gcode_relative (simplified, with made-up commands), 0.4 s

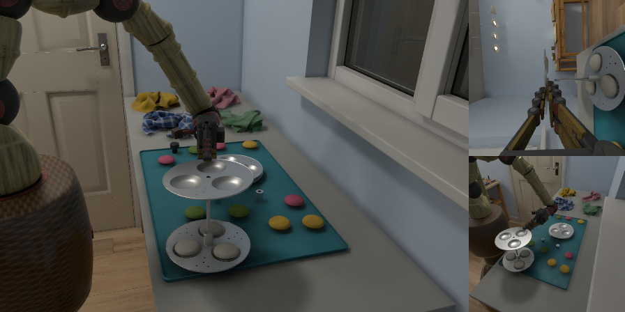R 457 -185 195, -41 -91 -1, 0 1 -100, 4. Base. Camera 94 -964 617, 44 79 -43, 88 -48 3

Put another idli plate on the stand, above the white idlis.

G91 G1 X-2.6 Y-3.5 Z-11.5 A-0.6 B-0.1 C0.0 S0.4
